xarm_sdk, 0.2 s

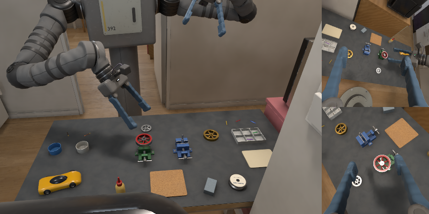R 559 -13 151, 33 50 -80, 80 -60 -4, 88. L 444 251 400, 68 -33 -65, -13 -93 34, 124. Camera 1188 -90 616, -80 20 -56, 24 97 -1
right.set_servo_cartesian([559.4, -12.8, 150.7, -177.3, -36.7, 51.6])
right.set_gripper_position(603)
left.set_servo_cartesian([443.6, 250.8, 400.2, 152.3, -42.9, 11.6])
left.set_gripper_position(850)

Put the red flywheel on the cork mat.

right.set_servo_cartesian([581.5, -2.5, 114.9, -179.7, -34.8, 53.4])
left.set_servo_cartesian([443.6, 250.8, 400.3, 152.2, -42.9, 11.7])
